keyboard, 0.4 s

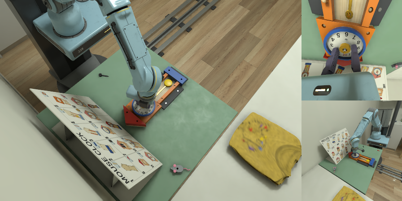R -3 803 394, 1 100 -1, 94 -1 -34, 33. Base. Camera 1610, 1 89 46, 100 -1 0

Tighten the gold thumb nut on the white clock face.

> a2 w14 q49 x1
